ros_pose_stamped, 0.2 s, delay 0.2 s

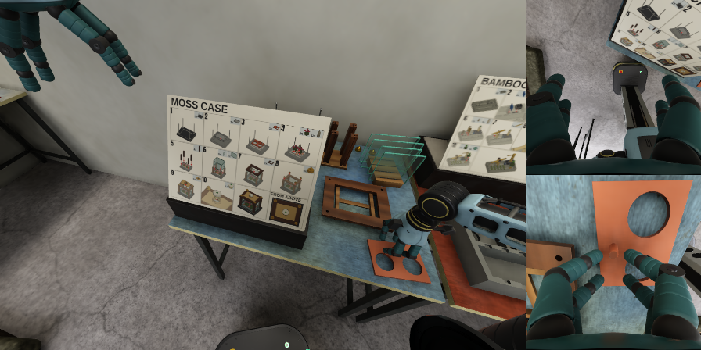R 308 -423 39, 0 0 -100, -96 29 0, 24, tips 19 -20 131, 19 20 131, -19 20 131, -19 -20 131. L 486 213 482, 0 0 -100, 0 -100 0, 112, tips 19 66 131, 19 -66 131, -19 -66 131, -19 66 131. Base. Head -8 48. Camera 131 -13 599, 67 -10 -74, -15 -99 0
right_pose: {position: {x: 0.3080, y: -0.4233, z: 0.0389}, orientation: {x: 0.595, y: -0.804, z: 0.000, w: 0.001}}
right_gripper: {position: 0.0243}
right_thumb: {thumb_x: 0.0186, thumb_y: -0.0201, thumb_z: 0.1310}
right_index: {index_x: 0.0186, index_y: 0.0205, index_z: 0.1314}
right_middle: {middle_x: -0.0186, middle_y: 0.0204, middle_z: 0.1314}
right_ring: {ring_x: -0.0186, ring_y: -0.0204, ring_z: 0.1314}
left_pose: {position: {x: 0.4857, y: 0.2132, z: 0.4817}, orientation: {x: -1.000, y: 0.000, z: 0.001, w: 0.001}}
left_gripper: {position: 0.1117}
left_thumb: {thumb_x: 0.0186, thumb_y: 0.0661, thumb_z: 0.1310}
left_index: {index_x: 0.0186, index_y: -0.0661, index_z: 0.1310}
left_middle: {middle_x: -0.0186, middle_y: -0.0661, middle_z: 0.1310}
left_ring: {ring_x: -0.0186, ring_y: 0.0661, ring_z: 0.1310}
base: {forward: 0.0000, left: 0.0000, turn_left: 0.000}
head: {pan: -0.148, tilt: 0.830}

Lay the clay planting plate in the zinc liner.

right_pose: {position: {x: 0.3080, y: -0.4231, z: 0.0336}, orientation: {x: 0.594, y: -0.804, z: 0.001, w: 0.000}}
right_gripper: {position: 0.0217}
right_thumb: {thumb_x: 0.0186, thumb_y: -0.0176, thumb_z: 0.1310}
right_index: {index_x: 0.0186, index_y: 0.0175, index_z: 0.1314}
right_middle: {middle_x: -0.0186, middle_y: 0.0174, middle_z: 0.1314}
right_ring: {ring_x: -0.0186, ring_y: -0.0174, ring_z: 0.1314}
left_pose: {position: {x: 0.4855, y: 0.2133, z: 0.4817}, orientation: {x: -1.000, y: 0.000, z: 0.001, w: 0.000}}
base: {forward: 0.0002, left: 0.0000, turn_left: 0.000}
